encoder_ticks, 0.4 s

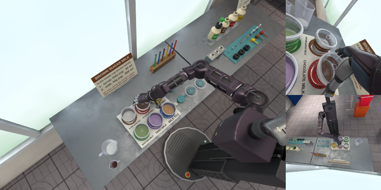R joints 74 20 -95 86 51 -49 45, 550 51 153, -2 1 -100, 82 57 -1, 81, tips 4 -24 96, 20 102 98, 3 99 103, -12 98 98, -23 96 80. Torso joints 741. Base. Camera 362 353 1186, 20 -32 -93, -82 -57 2
2893,2276,969,3025,2632,1485,2559,81,4,-24,96,20,102,98,3,99,103,-12,98,98,-23,96,80,741,0,0,2048

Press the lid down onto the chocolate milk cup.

2914,2274,977,3037,2640,1461,2559,81,4,-24,96,20,104,97,3,103,102,-12,100,98,-23,96,80,741,0,0,2048
